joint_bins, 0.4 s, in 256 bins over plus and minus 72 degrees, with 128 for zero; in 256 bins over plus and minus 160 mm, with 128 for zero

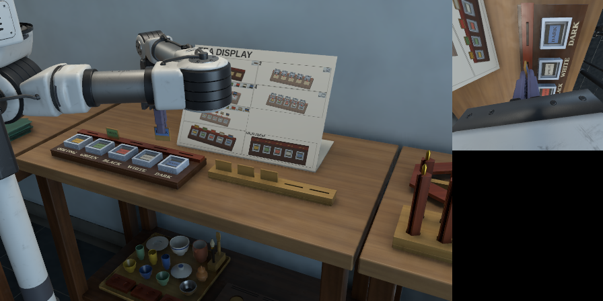R joints 62 90 -91 128 90 -89 135, 617 11 898, 0 -1 -100, -93 -36 1, 3. Torso joints 647. Base. Camera -128 -781 1377, 70 54 -46, 59 -80 -4

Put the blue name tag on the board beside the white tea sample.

125 126 126 128 125 129 149 0 128 128 128 128
